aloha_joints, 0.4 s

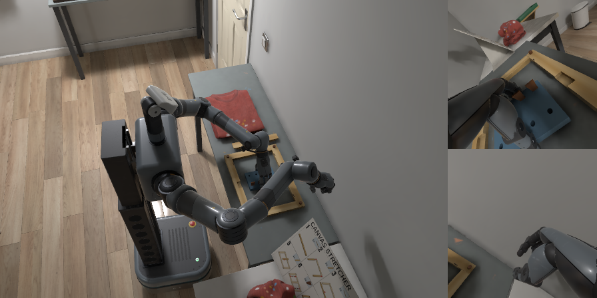R joints 101 76 -96 104 79 -53 52, 671 -229 309, 1 -1 -100, 100 7 1, 12, tips 17 27 123, 25 67 125, 6 44 75, -13 40 66. L joints 37 41 -51 102 74 -60 -35, 518 36 19, 1 0 -100, -8 100 0, 96, tips 16 12 122, 28 -100 124, 6 -100 124, -17 -101 121. Torso joints 662. Base. Camera 133 -909 1575, 12 60 -79, 98 -18 2
[0.648, 0.723, -0.888, 1.778, 1.297, -1.047, -0.615, 1.00, 0.016, 0.012, 0.122, 0.028, -0.100, 0.124, 0.006, -0.100, 0.124, -0.017, -0.101, 0.121, 1.757, 1.329, -1.677, 1.811, 1.384, -0.929, 0.900, 0.13, 0.017, 0.027, 0.123, 0.025, 0.067, 0.125, 0.006, 0.044, 0.075, -0.013, 0.040, 0.066, 0.662, 0.000, 0.000, 0.000]

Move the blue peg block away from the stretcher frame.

[0.662, 0.741, -0.867, 1.814, 1.314, -1.074, -0.591, 0.84, 0.018, -0.037, 0.124, 0.027, -0.071, 0.124, 0.006, -0.085, 0.124, -0.017, -0.096, 0.122, 1.758, 1.331, -1.677, 1.813, 1.383, -0.929, 0.901, 0.12, 0.017, 0.027, 0.123, 0.026, 0.067, 0.125, 0.006, 0.044, 0.075, -0.013, 0.040, 0.066, 0.662, 0.000, 0.000, 0.000]
